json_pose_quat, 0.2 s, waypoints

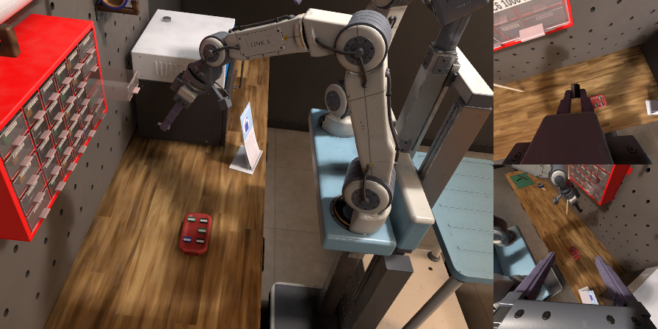R 508 -261 776, 42 54 -73, 79 -61 -1, 80. L 766 59 540, 49 -4 -87, -18 -98 -6, 17. Camera 581 851 1129, -2 -75 -66, -99 -6 10
{"right": {"position": [0.508, -0.261, 0.776], "rotation": [0.164, -0.836, -0.408, -0.328], "gripper": 0.080}, "left": {"position": [0.766, 0.059, 0.540], "rotation": [0.005, -0.963, 0.094, -0.251], "gripper": 0.017}}

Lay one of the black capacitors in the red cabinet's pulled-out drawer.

{"right": {"position": [0.508, -0.261, 0.777]}, "left": {"position": [0.772, 0.067, 0.612], "rotation": [0.032, -0.961, 0.062, -0.267], "gripper": 0.013}}
